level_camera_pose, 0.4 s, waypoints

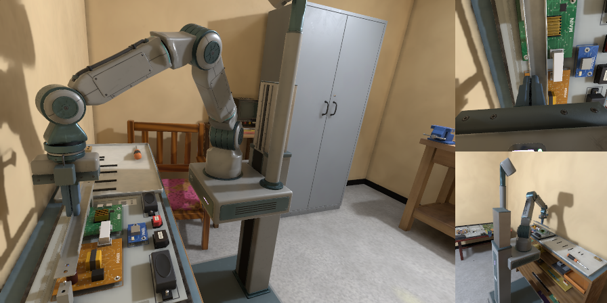R -306 306 471, 0 100 0, 92 0 38, 1. Base. Camera 417, 3 30 95, 100 -9 0
R424576368500600500592500538001 B500500500

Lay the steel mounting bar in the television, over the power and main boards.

R423580367501600500593499538000
